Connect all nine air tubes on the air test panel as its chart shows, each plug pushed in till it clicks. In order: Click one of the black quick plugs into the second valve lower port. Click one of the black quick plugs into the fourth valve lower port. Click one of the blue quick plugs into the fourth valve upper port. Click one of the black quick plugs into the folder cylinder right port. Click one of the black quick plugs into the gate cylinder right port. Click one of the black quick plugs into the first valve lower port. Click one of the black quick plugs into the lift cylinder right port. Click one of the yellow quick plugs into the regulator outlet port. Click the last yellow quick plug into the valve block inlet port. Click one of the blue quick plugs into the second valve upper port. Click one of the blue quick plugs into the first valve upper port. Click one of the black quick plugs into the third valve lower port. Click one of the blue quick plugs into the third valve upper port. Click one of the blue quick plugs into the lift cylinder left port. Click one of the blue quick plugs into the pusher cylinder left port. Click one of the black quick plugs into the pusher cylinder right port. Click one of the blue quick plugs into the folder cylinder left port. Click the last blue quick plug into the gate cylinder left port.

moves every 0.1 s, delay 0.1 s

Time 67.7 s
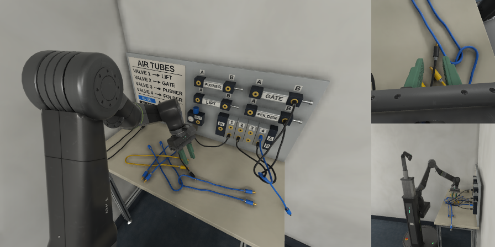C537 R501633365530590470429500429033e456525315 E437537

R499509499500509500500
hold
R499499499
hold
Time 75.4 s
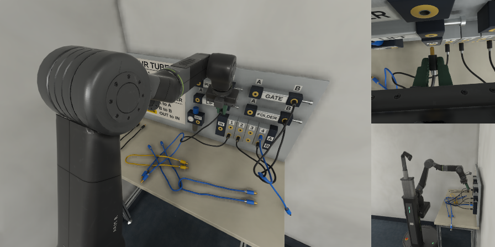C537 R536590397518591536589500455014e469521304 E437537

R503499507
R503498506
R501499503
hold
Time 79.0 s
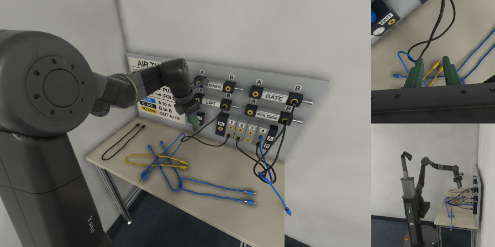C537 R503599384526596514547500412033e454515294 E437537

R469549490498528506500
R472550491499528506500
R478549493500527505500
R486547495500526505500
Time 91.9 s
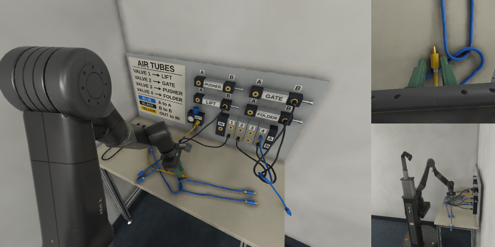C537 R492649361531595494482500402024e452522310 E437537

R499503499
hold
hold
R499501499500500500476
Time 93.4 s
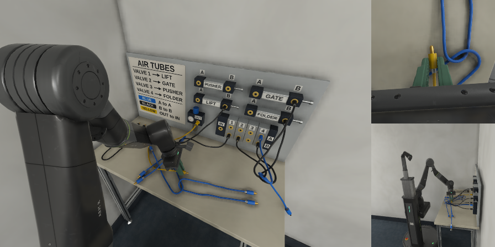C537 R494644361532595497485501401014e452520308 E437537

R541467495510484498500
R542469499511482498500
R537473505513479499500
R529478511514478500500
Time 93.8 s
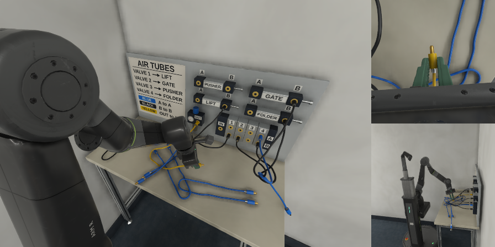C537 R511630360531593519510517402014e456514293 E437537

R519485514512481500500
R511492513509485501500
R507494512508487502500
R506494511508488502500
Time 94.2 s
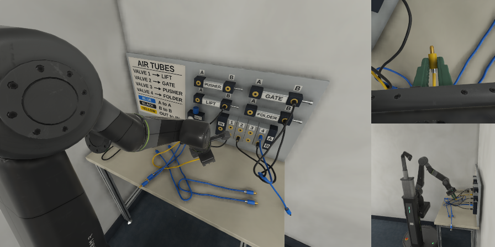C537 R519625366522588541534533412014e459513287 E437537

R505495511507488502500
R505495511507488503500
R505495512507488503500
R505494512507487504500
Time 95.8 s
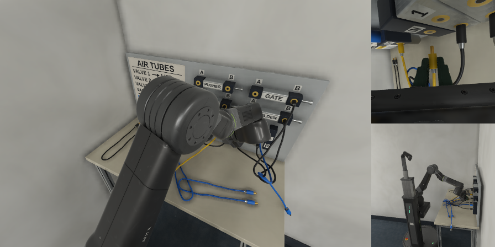C537 R534622395462564566563571468014e493533307 E437537

hold
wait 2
R498499500
hold
hold
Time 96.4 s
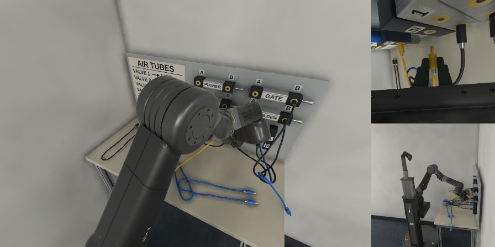C537 R533622395462565566563571468014e493533307 E437537

hold
R502499505499499501500
R505498511
R506499512
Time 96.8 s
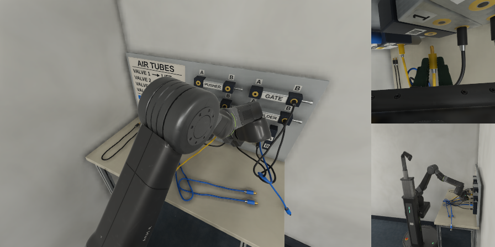C537 R534622397461565565563571467014e494534308 E437537

R504498510
R503499507
R502499506
R501499504
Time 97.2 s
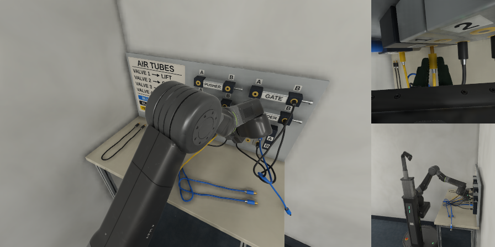C537 R536622401461565565563571467014e495536311 E437537

hold
hold
hold
R503499508501500499500
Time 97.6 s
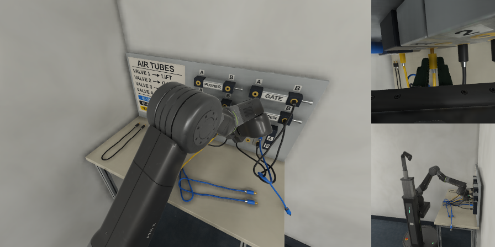C537 R537622402460565565563571467014e496537312 E437537

R506499515
R505499513
hold
hold
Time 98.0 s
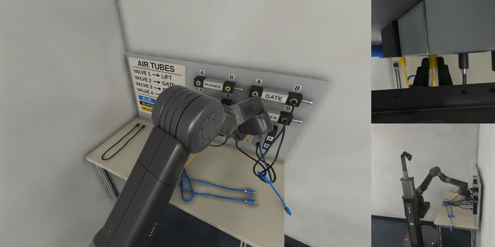C537 R538622405459565564563571468014e498540314 E437537

hold
R500499502
R498499498
hold
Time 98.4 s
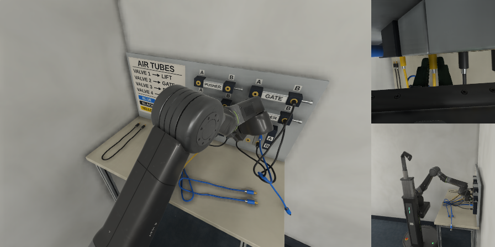C537 R538622404460565564563571468014e497539314 E437537

R498499498
R498499498
hold
R498499498500500500519
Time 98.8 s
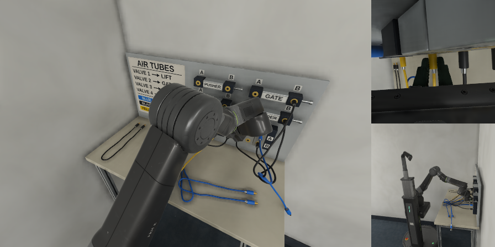C537 R538622403461565566563571468014e496538312 E437537

hold
hold
hold
hold
hold
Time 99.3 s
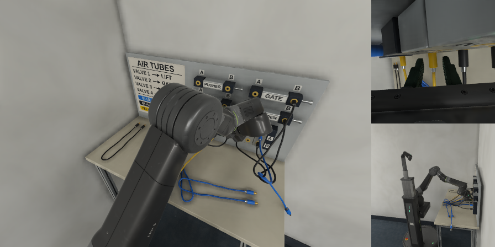C537 R538622403461564566563571468033e496538312 E437537

R499498498
R502491489
R504482477
R499471466499498499500
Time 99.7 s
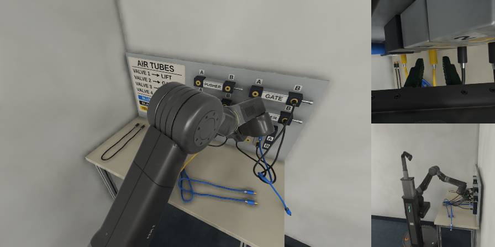C537 R538619400461565566563571468033e496537311 E437537

R488463462499495498500
R470461471498491496500
R454464482497488495500
R446466490496487495500
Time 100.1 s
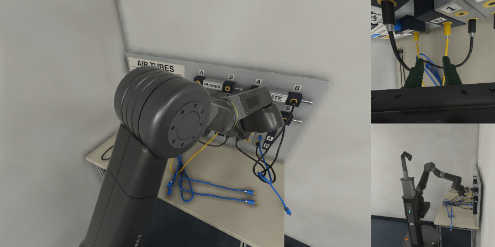C537 R531604387458567561569567473033e489527301 E437537

R444468491496486495500
R442471490496484494500
R441476490497482492500
R440485489497478490500
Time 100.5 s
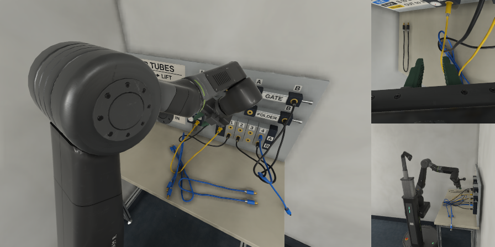C537 R507592383452574547579560485033e473518294 E437537

R440493489497475489500
R443502490497473488500
R448509489498473487500
R453515490500473487500
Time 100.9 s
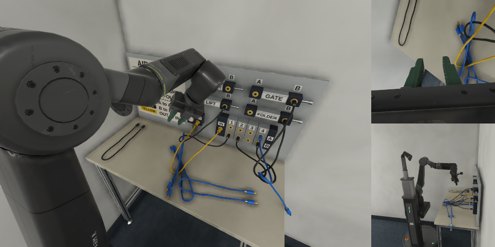C537 R483590379453584526588545515033e461514289 E437537

R457519491501473487500
R460523492502473487500
R462524493503473487500
R462525493505473487500
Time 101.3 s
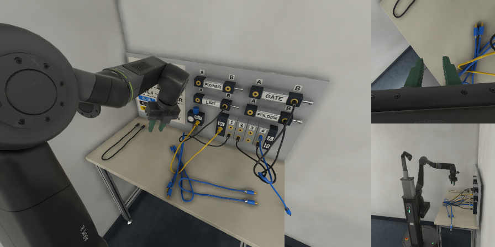C537 R465599375463592510582527551033e453513288 E437537

R463526494506473488500
R465524494507475489500
R468522495507477491500
R474517496506482493500
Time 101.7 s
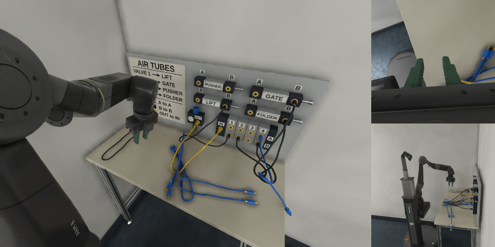C537 R450610373477597507559508580033e447512287 E437537

R481512497505487495500
R489506498503493498500
hold
R500500499500500500500
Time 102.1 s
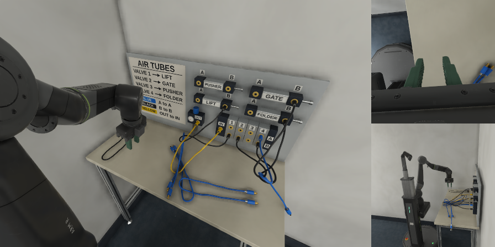C537 R443615372481598509545500589033e444512286 E437537

hold
R501499498500501500500
R506500491501507501500
R512501481501514501500
R519501471502521501500
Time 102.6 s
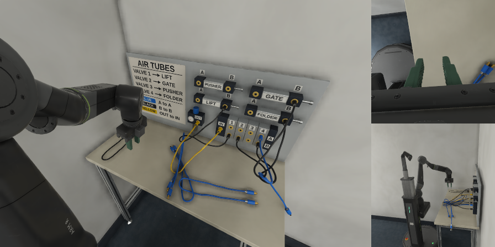C537 R444615371481598510549500587033e444512284 E437537

R523502465502526502500
R526503462502529502500
R527503463502529502500
R527502463502529501500
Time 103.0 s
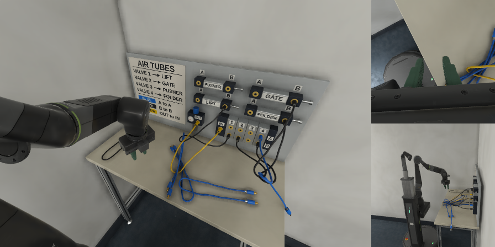C537 R453616357484597519577500564033e445509269 E437537

R527502463502529501500
R529503464503529501500
R531503467503529500500
R534503471502529500500
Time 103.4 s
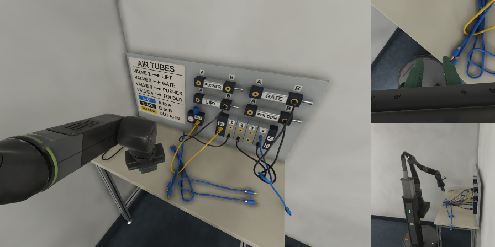C537 R466617342492595529597500525033e445509253 E437537

R537503475502529499500
R541504479502530499500
R544503482502530499500
R547503487502529498500
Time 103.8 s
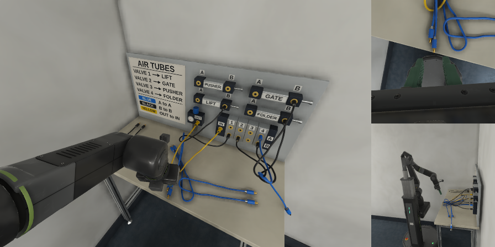C537 R482619330506594533598500482033e441509246 E437537

R550504491502529498500
R555504496502529498500
R559504501502529497500
R561503506502529497500
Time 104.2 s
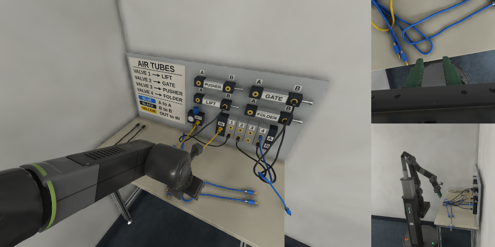C537 R503620326521593530581501442033e443509254 E437537

R562503509501528497500
R562503510501527496500
R562504511501527496500
R559507512501528496500
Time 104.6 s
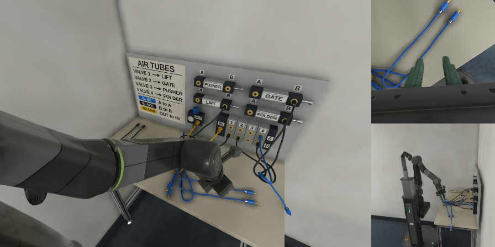C537 R529622329535591521551500414033e454510271 E437537

R555513514501528496500
R541523518500527496500
R528531521500524497500
R516530519500519497500
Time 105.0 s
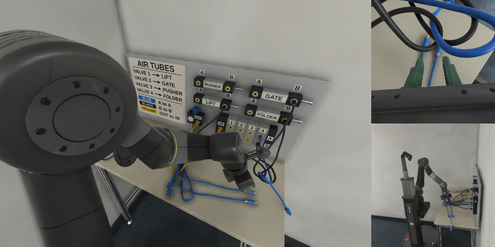C537 R551628334544590505512500401033e470516289 E437537

R509523515500513497500
R503512508500507498500
R500504502
hold
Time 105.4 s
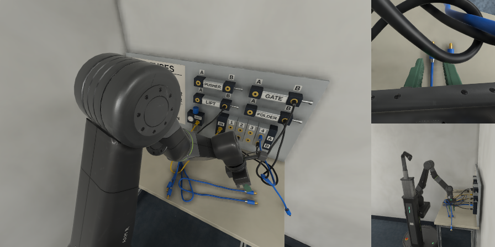C537 R556638340547588495490499400033e479523301 E437537

hold
R504506501
R509513501
R511520500
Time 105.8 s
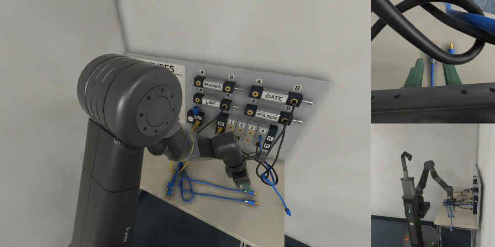C537 R557639341547588495490500400033e480524302 E437537

R509523500
R505522500500499500500
R502517499
R500508499
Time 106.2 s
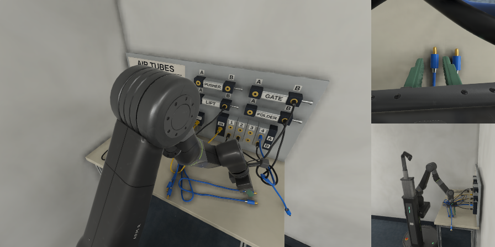C537 R561649341547588495491499400033e486529306 E437537

hold
hold
R499500500500500500468
hold
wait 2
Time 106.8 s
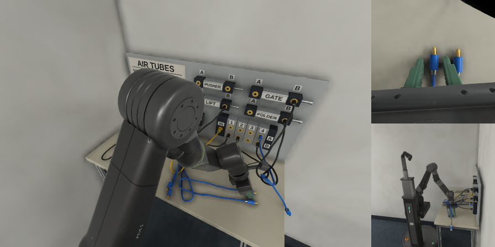C537 R562651341547588495491500400032e487530307 E437537

hold
hold
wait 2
R497488500
R492476501500498500500
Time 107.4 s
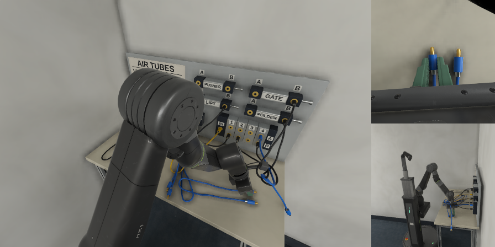C537 R562651341547588495491499400014e487530307 E437537

R480466504500494500500
R469464508500490500500
R466463514500484500500
R470465519500479500500
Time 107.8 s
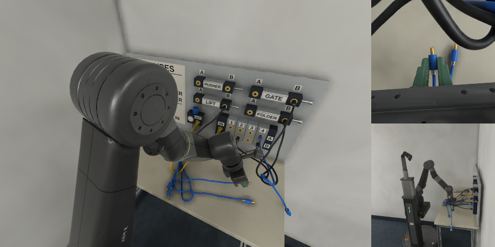C537 R552636343547588501502500400014e478522301 E437537

R481470524500475500500
R492475527500473500500
R499479529500472500500
R502480528500471500500
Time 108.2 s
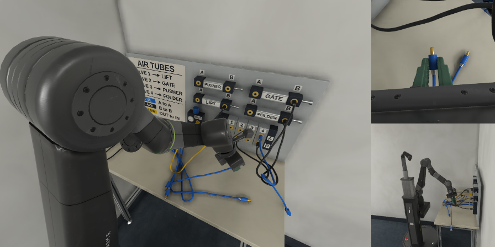C537 R546624354544588518539499408014e469517293 E437537

R504481527500471500500
R504481527500471500500
R503481528500471500500
R504483530500473500500
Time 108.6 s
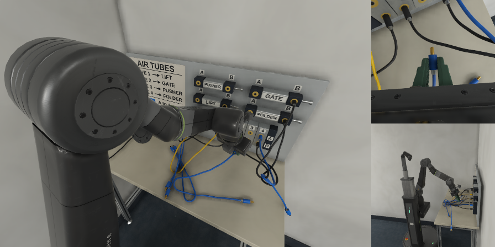C537 R548616366532588534574500432014e470517293 E437537

R508492534501479500500
R512502536501486500500
R512507530500493500500
R509507521
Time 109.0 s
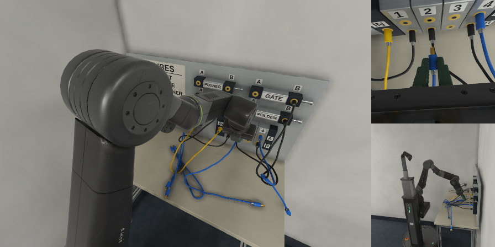C537 R552615381521588542589500455014e476521299 E437537

R505503511
hold
hold
hold
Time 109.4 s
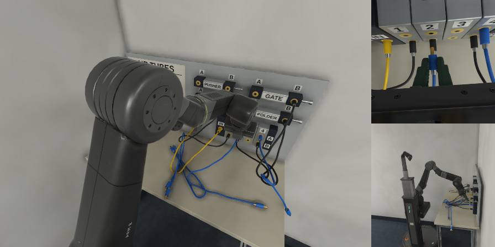C537 R554616385521588542589500455014e479525304 E437537

hold
R502500506500500499500
R505500511501499499500
R505500512
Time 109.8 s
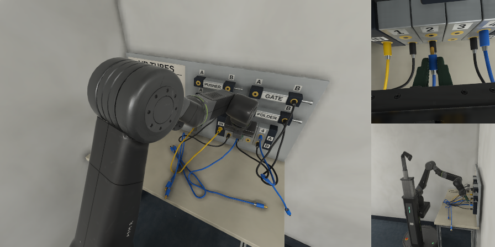C537 R555616387521588542590500455014e480525305 E437537

R504498509
R503498509
R504499510
R505499512
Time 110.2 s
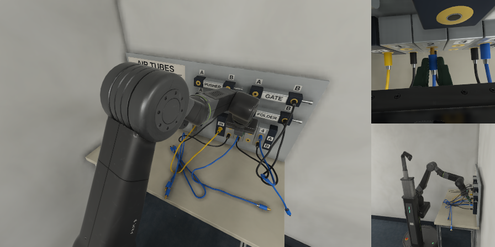C537 R558616391521588543590500456014e482528308 E437537

R505500513
R504500511
hold
hold
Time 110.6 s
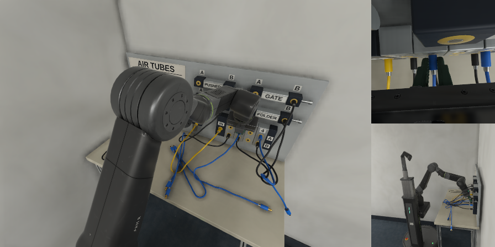C537 R559616395521588542590500456014e484530312 E437537

R500500502
R498500498
R497500497
hold
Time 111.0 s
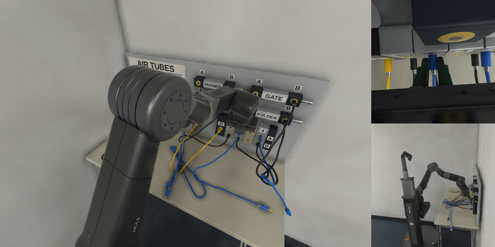C537 R559616394522588543590500456014e483529310 E437537

hold
R497499498500500500519
hold
hold
hold
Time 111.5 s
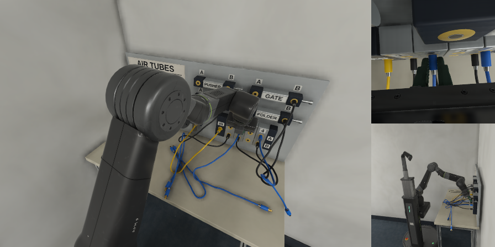C537 R559616393522587544590500456022e482529309 E437537

hold
hold
R499498498
R495488492
R490476484
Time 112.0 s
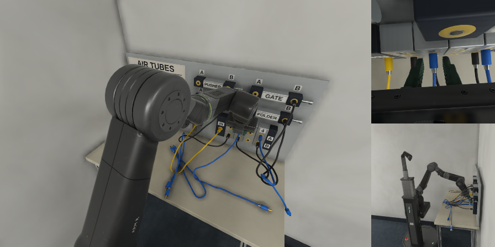C537 R558616393522587543590500456033e482529309 E437537

R482464476500503500500
R474459471499507500500
R464460471499513500500
R457465474499519501500
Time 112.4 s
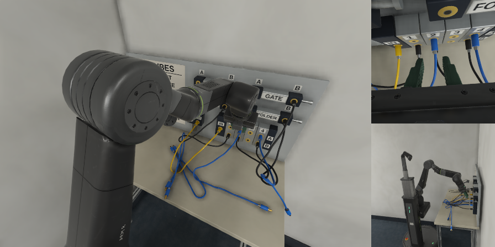C537 R552603384524587542587500452033e474520299 E437537

R452470476499523501500
R451474476499525501500
R451483476499527501500
R453492477499529501500
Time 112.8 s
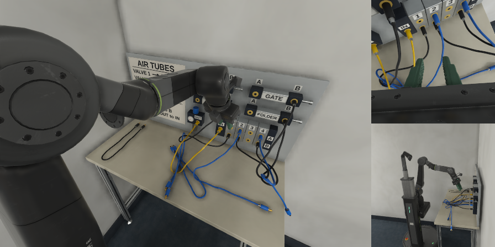C537 R533589373535588532568500427033e458512284 E437537

R457503478499530501500
R460511479499530501500
R463517481499530501500
R465522482500530501500
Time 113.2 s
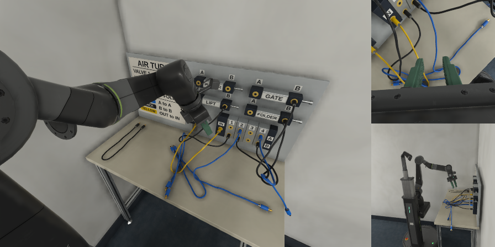C537 R514589364544589514530500405033e450510277 E437537

R467527482500530501500
R468529483500530502500
R469531484500530502500
R470532484500530502500
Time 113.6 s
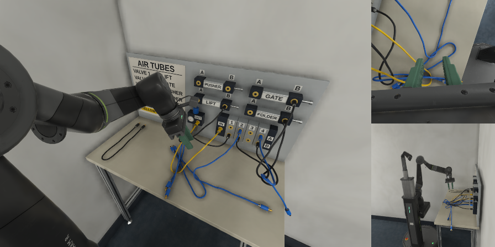C537 R500600356544589494486500401033e448511280 E437537

R469533484500530501500
R469532484501530501500
R470532485501530501500
R473532486501530501500
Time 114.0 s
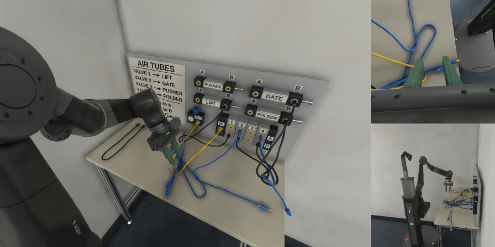C537 R487614350536590476445500417033e447513289 E437537

R480532491501530501500
R488531494501530501500
R493529496501528501500
R496526498501525501500
